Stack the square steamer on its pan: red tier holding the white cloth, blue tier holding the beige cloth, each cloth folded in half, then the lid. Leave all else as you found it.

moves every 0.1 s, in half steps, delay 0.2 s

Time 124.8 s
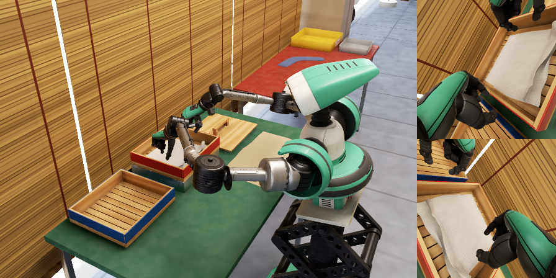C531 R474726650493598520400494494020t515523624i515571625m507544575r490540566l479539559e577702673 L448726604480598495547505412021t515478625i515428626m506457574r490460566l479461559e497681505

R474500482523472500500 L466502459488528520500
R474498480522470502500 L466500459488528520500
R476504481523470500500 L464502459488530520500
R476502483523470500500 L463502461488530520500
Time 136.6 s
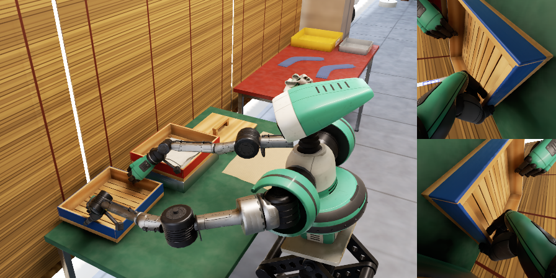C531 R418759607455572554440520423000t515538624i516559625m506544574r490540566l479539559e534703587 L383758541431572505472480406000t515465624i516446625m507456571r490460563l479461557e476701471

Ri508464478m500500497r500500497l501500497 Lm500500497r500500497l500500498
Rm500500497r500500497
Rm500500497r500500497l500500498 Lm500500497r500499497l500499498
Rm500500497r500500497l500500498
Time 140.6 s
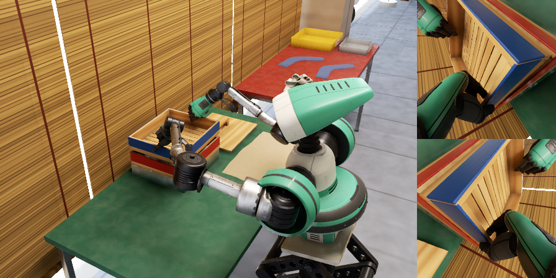C531 R478726680458572556436520426000t515539624i516558625m507545563r490542556l478542551e577717635 L441725616431572509468480407000t516465624i516446625m507455562r490457556l478459551e482680509

R507510498 L502504499
R502508499500502500500 L502506499
R501506498 L501506496
R501508498 L501508496
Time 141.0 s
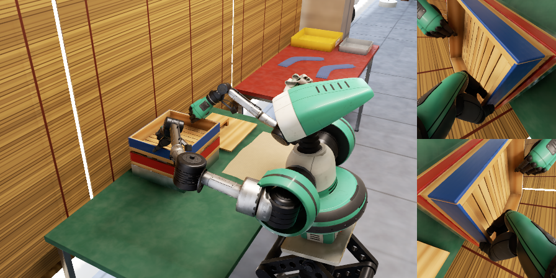C531 R479728680458572555435519426000t515539624i516558625m507545563r490542556l478542551e578719635 L441727616431572509466479408000t516465624i516446625m507455562r490457556l478459551e482680509

R502508499 L501510498
R502510501 L502510499
R502506501 L502504499
hold
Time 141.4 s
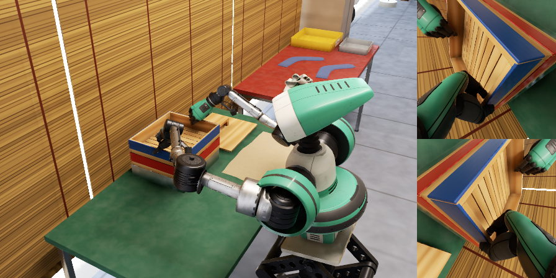C531 R479731680458572555435519426000t515539624i516558625m507545563r490542556l478542551e579720635 L441729616431572509466479408000t516465624i516446625m507455562r490457556l478459551e482681509

hold
Rt505532483i507468483r500501500 Lt504466483i507532481
R502500501500500500500t502514495i503486495 Lt501485495i503514494
Rt500499500i500501500r500499500 Lt500501500i500499500
R500496500t500499500r500499500 L501496498
R500484500t500498500i499501500 L500484500t500502500i499499500
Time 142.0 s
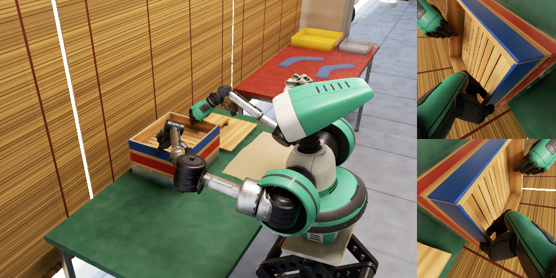C531 R479731680458572555436518426000t515538624i516559625m507545563r490543556l478542550e579720635 L441729616431572509466479408000t516465624i517444625m507455562r490457556l478459551e482681509

R500466500t500498500i499501500 L500466500t500502500
R501440498t500495500i500503500m500500501l500500501 L500438500t500504500i499497499m500500501
R502420494500502500500m500500502r500499502l500499501 L499420496500498500500t500503500m500500502r500501502l500501502
R501416473494510500500t500491500i500508499m500498506l501497503 L501416480503492497500t500507500i499490499m500503504r500503503l501503503e500458484
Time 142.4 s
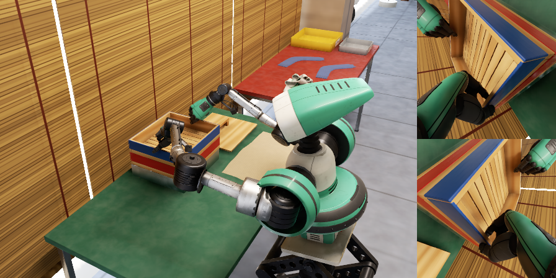C531 R479726680458572555435519426003t515536624i515562625m507545563r490542556l478542550e578717636 L441724616431572508467478408004t515468624i516442626m507455562r490457556l478459551e483679509

R500426448487518501500t500487500i499513500m500499504r500499506l500499504 L502428461505486491500t500511500i500487500m500500505r500502506l501502505e495456467
R498454425485524500500t500483500i499517500m499499507r500499504l500499503 L503458445506482485500t500515500i500484500m500502505r500501504
R497484412482528499500t500482500i500518500m499500506l500500506 L504486435507478483500t500517500i500483501m499500507
R497500406479532500500t500481500i500518500r500500502l501499504 L503500430507476481500t500518500i500483500r500500502l500500502
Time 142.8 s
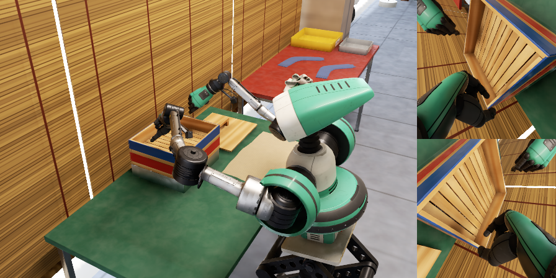C531 R479710672463575555429515431019t515524624i515572625m507544568r490540560l478540554e575713636 L441708610434575505472482406019t515477624i515430625m507456567r490460560l479461555e481671502

R497500406479532502500t500481500i500518500m500500503r500500502l501500504 L503502430505474481500t500518500i500482500m500499504r500500502
R497498408479532500500t500482500i500516499r500500502 L503502428505474481500t500518500i500483500r500500502l500500502
R498498408479532500500t500484499i500512498r500500502 L505500429507476481500t500516499i500485499m500500501r500500502
R499498406479532500500r500500502 L503500428507476481500i500490498r500500502l500500502e495494434
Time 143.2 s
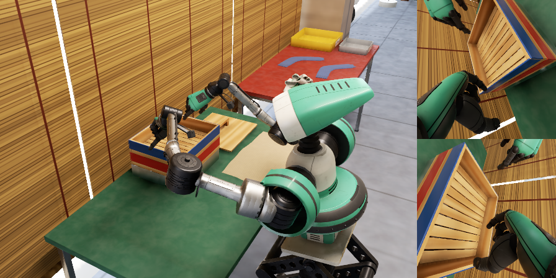C531 R479710652475583550415505448054t515501624i515596625m506544574r490540563l479539559e573719633 L442708594444583498488490401052t515499625i515408625m506457573r490459563l479461558e478670488

R499500406479532500500 L503500428507476481500t500505499r500500502
R498500408479532500500r500500501 L503500430507476481500
R498500408479530500500 L503502430505476481500
R498500408479530500500 L503502430505476481500
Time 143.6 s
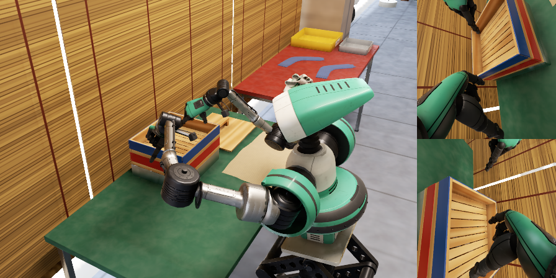C531 R479710632485590542405498470071t515488623i515605624m506544574r490540565l479539560e568722627 L444708579456590495505497400072t515512623i515395624m506457574r490460565l478461560e477671473

R498500408479532500500 L503500428507476481500
R498498408481532501500 L503500428507476481500
R499498406481532501500e473502476 L503500428505476481500e517504440
R501500407479532500500e466488472 L503502428505476483500
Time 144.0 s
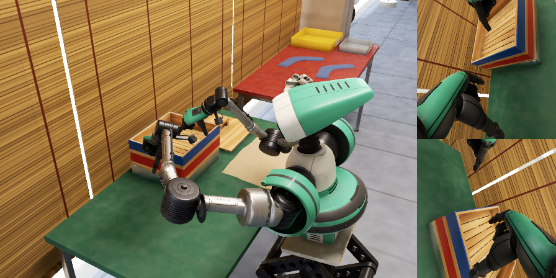C531 R479710611493595530400495494071t515488623i515605623m506544574r490540566l479539560e560724620 L445709563470595494523501403072t515512623i515394624m506457574r490459566l478461560e479673459

R500500409479532500500e466478480 L505500431507476483500
R498498408479530500500e468466489 L503502430507476481500
R500500411479530500500e469460491 L501502428505476481500
R499498413479530500500e469460485 L503500430505476483500
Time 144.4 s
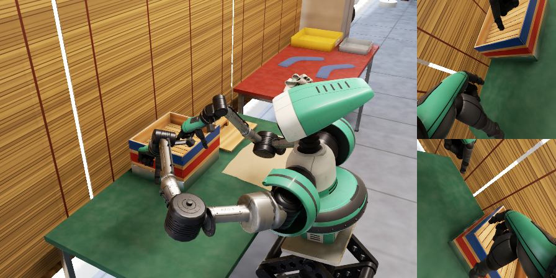C531 R479710591498599517402495519071t515488623i515605623m506544574r490540566l479539560e553720616 L446710548484599495540502408072t515512623i515394624m506457574r490459566l478461560e484675445

R502500419482528499500e471460484 L503500437505478483500
R501500436485522500500e478464490 L503500451506484487500
R500500456489516501500e485472496 L503500468503488490500
R500500479e492486498 L502500484
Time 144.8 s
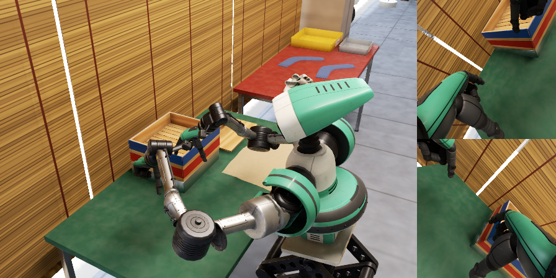C531 R479710572500600504408499540071t515488623i515605623m506544574r490540566l479539560e547711613 L447710533498600498555500417072t515512623i515394624m506457574r490459566l478461560e490678435

R501498496496502499500e498496499
hold
L499500502
hold
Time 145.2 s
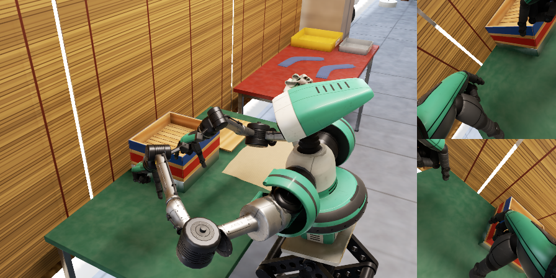C531 R479711568500600500411500545071t515488623i515605623m506544574r490540566l479539560e546709613 L447710530501600499558499419072t515512623i515394624m506457574r490459566l478461560e490679434

hold
R499500498
hold
hold
hold
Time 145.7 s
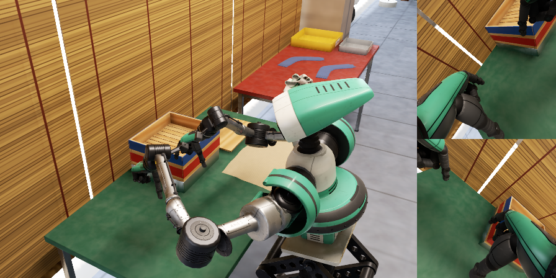C531 R479711568500600499410501545071t515488623i515605623m506544574r490540566l479539560e546709612 L447710530501600499558499419072t515512623i515394624m506457574r490459566l478461560e490679434

hold
B500498495
B501494485
B501488475
B501483464
B501479454
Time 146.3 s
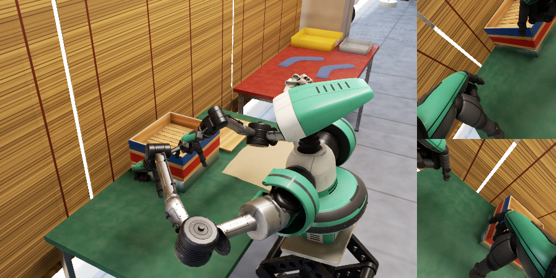C531 R481710572500600500412500547071t515488623i515605623m506544574r490540566l479539560e551709616 L448710535501600499556499417072t515512623i515394624m506457574r490460566l478461560e488679440

B501476445
B501472438
B501469431
B501467426
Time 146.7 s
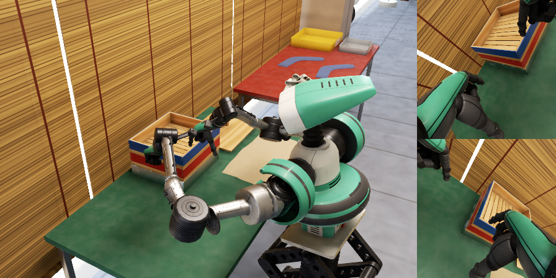C531 R495711596500600500420500560071t515488623i515605623m506544574r490540566l479539560e572709630 L457710565501600499543499410072t515512623i515394624m506457574r490459566l478461560e482679467

B501465423
B501464421
B501464421
B501465423
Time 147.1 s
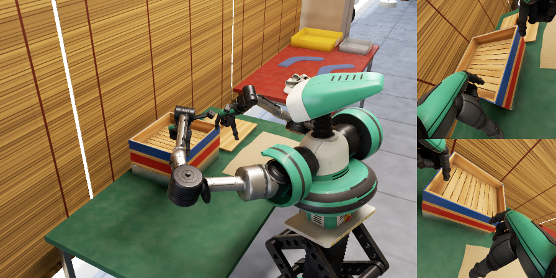C531 R522711628500600499435501576071t515488623i515605623m506544574r490540566l479539560e606709644 L478711606500600499522498402072t515512623i515394624m506457574r490459566l478461560e481679505

B501467427
B501469431
B502472437
B502476445
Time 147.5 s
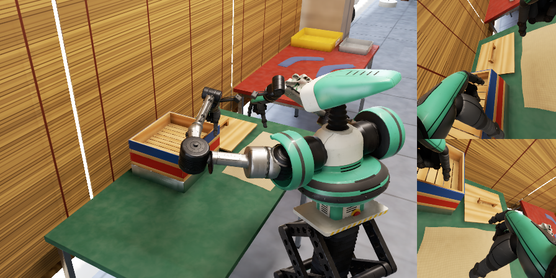C531 R557711652500600499454501589071t515488623i515605623m506544574r490540566l479539560e641709649 L509710641500600498499498400072t515512623i515394624m506457574r490459566l478461560e488679542

B501480454
B501484464
B501488475
B500493486
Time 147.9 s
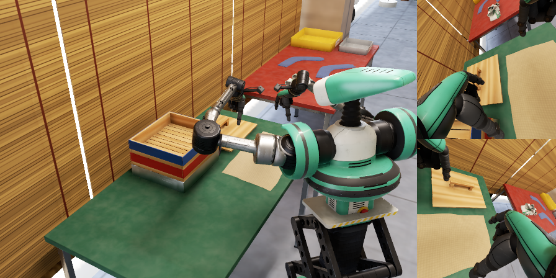C531 R583711665500600499469501595071t515488623i515605623m506544574r490540566l479539560e663709648 L534710661499600498483498401072t515512623i515394624m506457574r490459566l478461560e497679564

hold
hold
hold
hold
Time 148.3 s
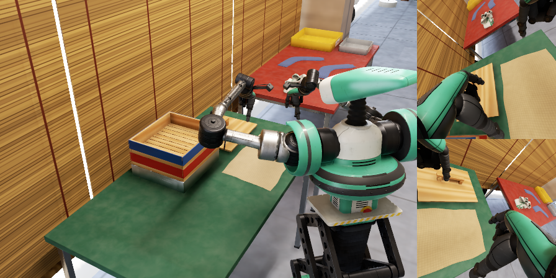C531 R590711666500600499472500596071t515488623i515605623m506544574r490540566l479539560e667709648 L541710665499600499480498402072t515512623i515394624m506457574r490459566l478461560e499679567

hold
hold
hold
hold
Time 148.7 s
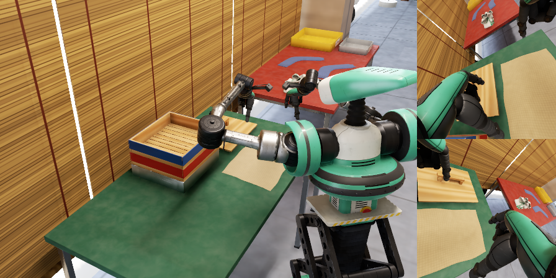C531 R589711666500600499472500596071t515488623i515605623m506544574r490540566l479539560e667709648 L541710665500600499480499402072t515512623i515394624m506457574r490459566l478461560e499679567

hold
hold
R499512498500506500500e504500501 L503512503500504500500
R495526495501512502500e508496502 L504526507499508498500
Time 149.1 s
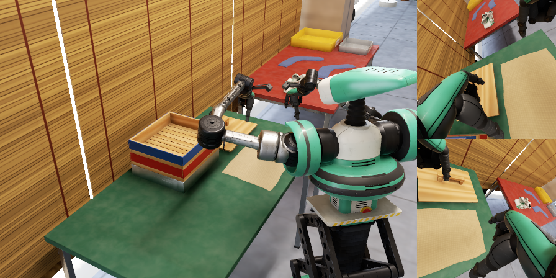C531 R589711666500600499472500596071t515488623i515605623m506544574r490540566l479539560e667709648 L540710664500600499480499402072t515512623i515394624m506457574r490459566l478461560e499679567

R493542490501520504500e512494503 L504542514499512496500
R491554487501528504500e509490505 L505554518500514494500
R489562487501532504500e503490503 L507566519500516494500
R489566487500532506500e498492501 L509568521500518494500
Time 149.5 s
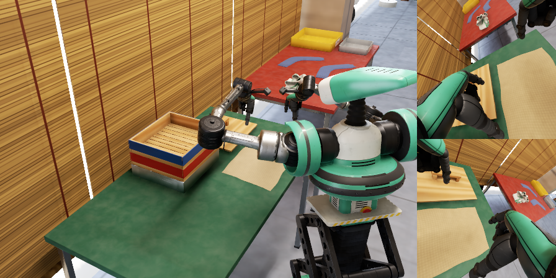C531 R588719664497600501486499599071t515488623i515605623m506544574r490540566l479539560e669708648 L542719667502600498472498404072t515512623i515394624m506457574r490459566l478461560e499681569

R488566484500534506500e492492500 L509568521500518494500
R488568484500534506500e485492500 L509568521500518494500
R488568484503534505500e482490499 L509566521500518494500
R488568484503534505500e476492497 L509570521500518494500
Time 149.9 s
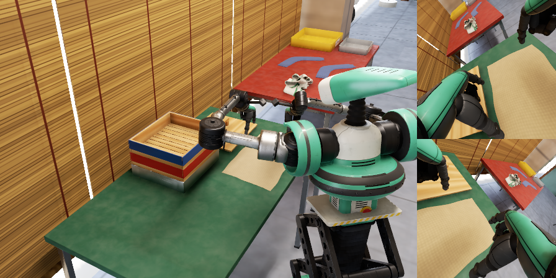C531 R585734661493600503512498599071t515488623i515605623m506544574r490540566l479539560e667706649 L543734672506600496459499409072t515512623i515394624m506457574r490459566l478461560e500684574

R488566484500534506500e472492496 L509568521500518494500
R488568484500532506500e470494496 L507570519499518496500
R489570487501530504500e469496493 L507570519499518496500
R491570487501526504500e469496491 L508570517502516494500
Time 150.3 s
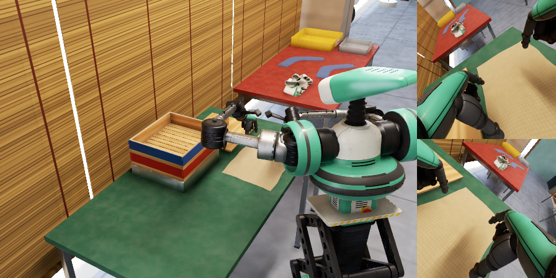C531 R582749658490599506536498593071t515488623i515605623m506544574r490540566l479539560e661705648 L545749677510599494446500416072t515512623i515394624m506457574r490459566l478461560e502689581

R494564492499516504500e477498494 L505564512501510496500
R497556495499508502500e487508494 L503556505
R501546498e495516495 L502546501
R500534500e497514495 L501536498
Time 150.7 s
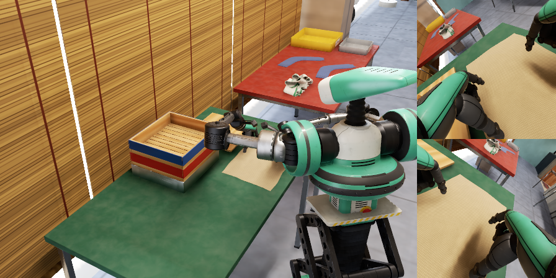C531 R581764657489599508549498587071t515488623i515605623m506544574r490540566l479539560e656705646 L547763679512599493440502420072t515512623i515394624m506457574r490459566l478461560e505695587

R500520500 L501520498
hold
R500500500
hold
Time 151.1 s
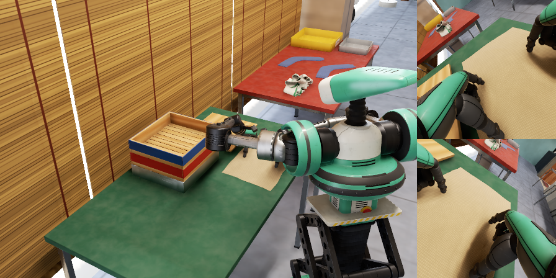C531 R581769657489599508549498587071t515488623i515605623m506544574r490540566l479539560e656707646 L547767680511599493440501420073t515513623i515394624m506457574r490460566l478461560e505697588

Lt500498501
hold
hold
R500502500
R499506502 L499508498
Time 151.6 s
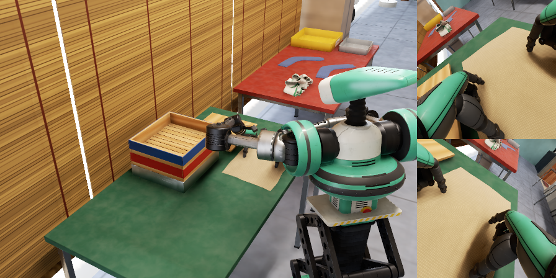C531 R581768657489599508549498587071t515488623i515605623m506544574r490540566l479539560e656707646 L547768680511599493440501420073t515513623i515394624m506457574r490460566l478461560e505697588

R498510501 Lt500497501
R498510499 L499510498
R498510499t501501500
Li500501500
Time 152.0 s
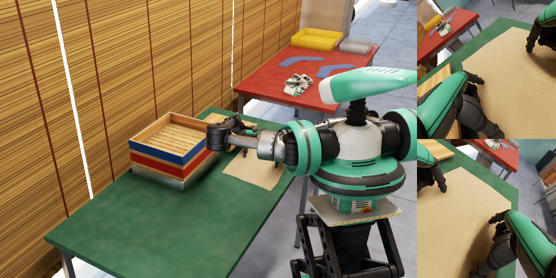C531 R581769657488599508549499587072t514487623i515605623m506544574r490540566l479539560e656708645 L547767680511599493440501420073t515513623i515394623m506457574r490460566l478461560e505697588

Rt502501500 Lt500496501
Rt502501501i501500500
hold
Rt502509503i501492503 Lt500490502i500509503
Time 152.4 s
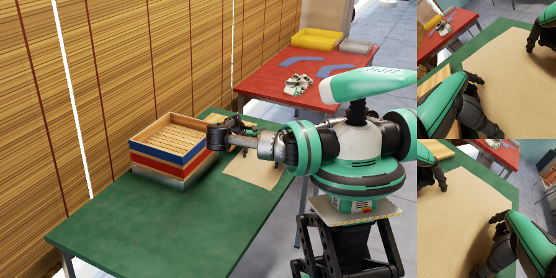C531 R581769657488599508549499587072t514487622i515606623m506544574r490540566l479539560e656708645 L547768679511599493440501420073t515513623i515394623m506457574r490460566l478461560e505697588

Rt501511502i500489502 Lt500488502i500513503
Rt501510502 Li500512502
Rt501504501i500493501 Lt500487503i500513503l501500499
Rt501514503i500488503m500500499l500500499 Lt500478504i500520503m500500497r500500497l501499498
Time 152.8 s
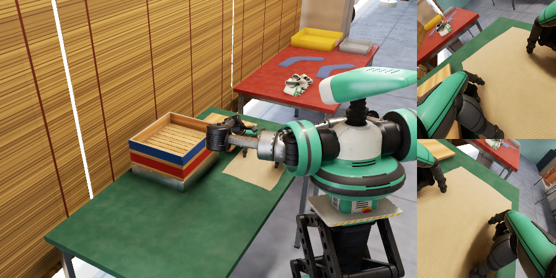C531 R581769657488599508549499587068t514489623i515601624m506544574r490540566l479539560e656708645 L546767679511599493440501420067t515510623i515399625m506457574r490460566l478461560e505697588

Rt501524503i500480502m500500497r500500498l500500497 L502512501t501469503i501528502l501500497
Rt502532503i501472502r500500497 Lm500500497r500500497l501500497
Ri501474501m500500497 L499514498i501520500m500500497r500500497l501500497
Rt501525501i501480500m500500497r500500497l501501498 L498514499t501478500i501513499m500500497r500500497
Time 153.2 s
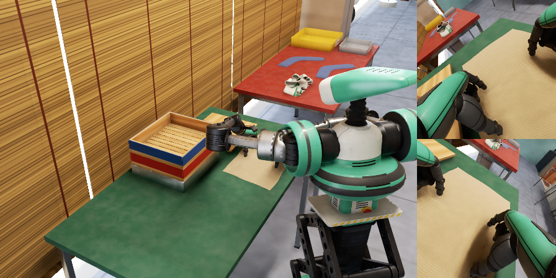C531 R581769656488599508549499587055t515497625i515590626m506544572r491540564l479539557e656708645 L547767679511599494440502420048t515499626i516417627m506457571r490460563l479461557e505697588

R503514505t501521499i501485498m500500497r500500497l501501498 Lt501476498i501514497m500500497r500500497l500500498
R503512505t501520499m500500497l501501498 L501512502t501469495i501519495m500500497r500500497l500500498
Rt501529495i501481495m500500497r500500497l500500498 Li501514495m500500497l500500498
Rt501529495m500500497l500500498 Lt501471494i501510496m500500497r500499497l500499498
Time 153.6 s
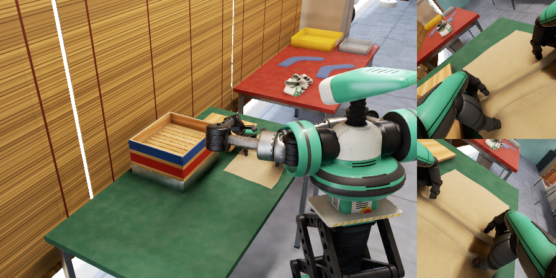C531 R580768656488599507548499587035t515507626i516571626m506544568r491540561l479540555e656708645 L546767679511599493440501420030t516490626i517435624m506457567r490460559l479461554e505696587

R506510510t501528494i501488496m500500497r499501497l500500498 L505508505t501475494i501510497m500500497
Rt501523495i501489497m500500497l500501498 L503506503m500499498l500499499
Rt501516496i501490497m500501498 L502504501t500488497i500508498r499499499l500499499
R500504500i501492498r500501499l500501499 L501504498t500490498i501508498m500499499
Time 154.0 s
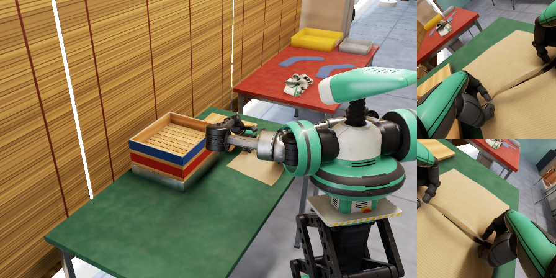C531 R581769657489599507549499587000t516535621i518555621m506544564r490540558l479541552e656708646 L546768679511599493440501420000t517462620i518446621m506456564r490459557l479460552e505697588

R500506500t501510497i501491498m500501499r500502499l500501499 L502506501t500489497i501509497r499499499l500499499
R500508500t500511497i501490497 L500508500t501489497i502511497r500498499
Rt500512496i501489496 Lt501487496i502512496
R500510500t501514496i502488496r500501499 L500510500i502513495
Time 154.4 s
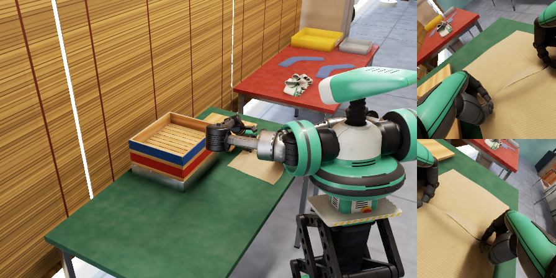C531 R581769657489599509549498587000t516539621i517553622m506545562r490542556l478542551e656708645 L547767679512599494440502420000t516461621i517446622m506455563r490458556l478458551e505697587

Rt501514495 Lt501486495i502514495
Ri502487495 Lt501485494i502514494
Rt501515494i502486494 Li502515494
Lt501484494
hold
R500504500 L498504499
R500494500i502486494 L498494499
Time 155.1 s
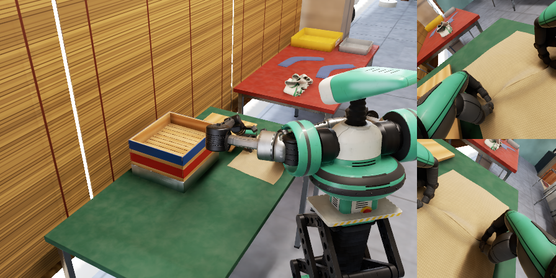C531 R581769657489599509549498587000t517539622i518553623m506545562r490543556l478542551e656708645 L547767679512599494440502420000t516461622i517447623m506455563r490457556l478458551e505697587

R499474502t501516494 L498476499i503516494
R500452500i502485494 L498456499i503516493
R501434498t500509498i500491497e502468509 L500440500t501483494
R501426498498500499500t500501501i497498500e499446510 L500430500t500482493i501516492
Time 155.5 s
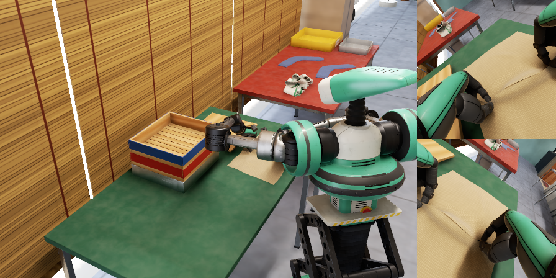C531 R581765657489599508549498587000t516541622i519553623m506545562r490543556l478542551e657706646 L546764679512599493440502420000t517461622i518447624m506455563r490457556l478458551e504695586

R502416501t501504499i496495498e499420510 L500422500498502501500
R500410500498498499500t500497502i497504502m500499512r500497511l501497509e500404506 L498414501t501482493i502517492
R501444498t500500502i499501502e499438502 L500446500
R501482498t501500502i500500502 L500482500
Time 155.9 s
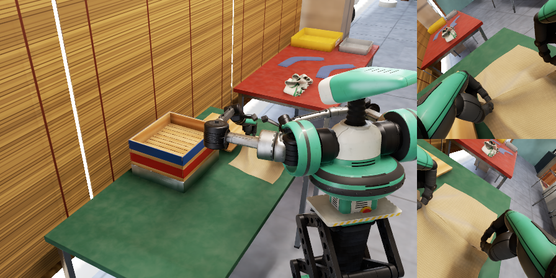C531 R581748657489599508549499587000t514541622i517552624m506545563r490543556l478542551e657690648 L546748679511599493439501421000t516461623i517447624m506455563r490457556l478458551e503690585

Rt501503501i501496500
Rt501507498i501491497r500501500l500500499
Rt502517494i503483493m500500497r500500497l500500497 L501500498
Rt502521491i504479491
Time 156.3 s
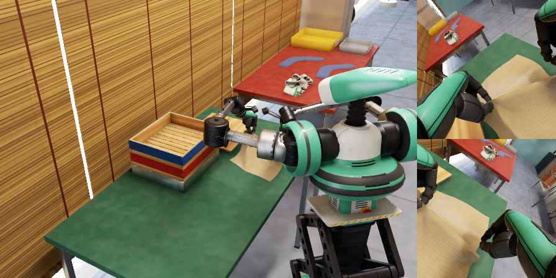C531 R581744657489599507548499588000t515541625i517553626m506544574r490540566l479539560e657687648 L546743679511599492439501421000t516460623i517447624m506455563r490457556l478458551e503689585

Rt501512496i501488496m500500497r500500497l501501497
Rt501503499i500496499m500500497r500500497l501501497
Ri501497499m500500497r500500497
Rt501503498m500500497r500501498l500500498
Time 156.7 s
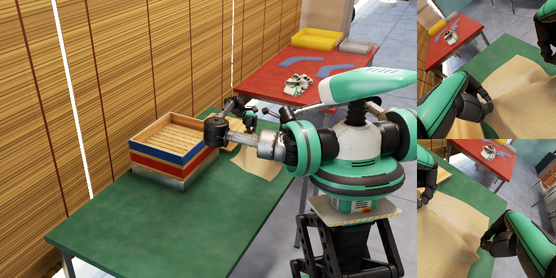C531 R581744657489599507548499588000t514542624i517551626m506544571r490540563l479540556e657687648 L546743679511599492439501421000t516460623i517447624m506455563r490457556l478458551e503689585

Rm500500499l499500500
Rt500503499i500501500m500500501r500501501l500500502
Rt500504499i501500500m500500503r500500502
Rt501505499r500500502l501499502
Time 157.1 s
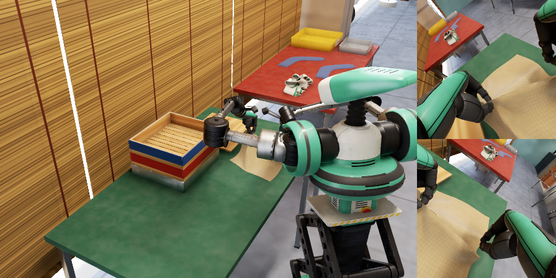C531 R581744657489599507548499588000t514539624i517550625m506544568r490541561l478540555e657688648 L546743679511599492439501421000t516460623i517447624m506455563r490457556l478458551e503689585

Rt501504499i500501500m500500502r500500502l500499502
Rm500500502
Rt500503499r500500502
Rl500500501
Rm500500501
Ri500502500
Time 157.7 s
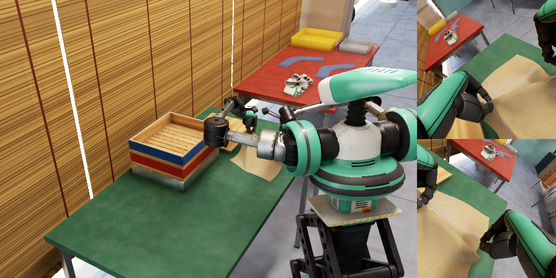C531 R581744657489599507548499588000t514539625i518550625m506544573r490541565l478539558e657688648 L546744679511599492439501421000t516460623i517447624m506455563r490457556l478458551e503689585

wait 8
R498506499t500503499
R496512499t500497500i499508502
R496516499t500487500i497521503m500500501r500500501l500500501
R496518499t501480499i498524501
R496516501i498522500m500500501
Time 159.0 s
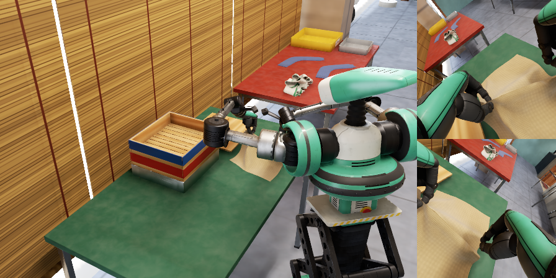C531 R580745657489599507548499588000t514537625i517553626m506544573r490541565l478539558e656689648 L546744679511599492439501421000t516460623i517447624m506455563r490457556l478458551e503689585

R496516501i499512498
R496516499t500497500i500503498
R496516499i500499499
R496516501
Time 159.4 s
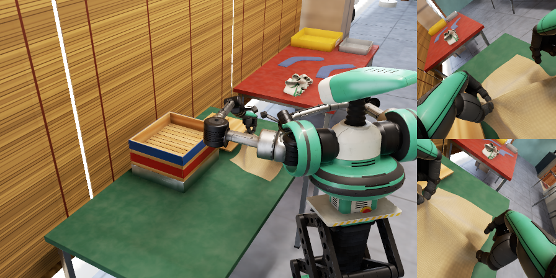C531 R580749657489599507548499588026t515519624i515577627m506544574r490541566l478539559e655691648 L546744679511599492439501421000t516460623i517447624m506455563r490457556l478458551e503689585

R496518501t500501500i500499500
R496518499
R496520499
R498524499e499526498
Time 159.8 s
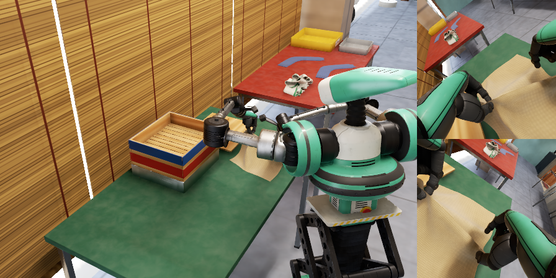C531 R579753657489599507548499588025t515519624i515575626m506544574r490541566l478539559e654693647 L546744679511599492439501421000t516460623i517447624m506455563r490457556l478458551e503689585

R498526499t500501500i500499499e501534498
R498526501e501538496
R498526501e502540494
R500526500e502536494
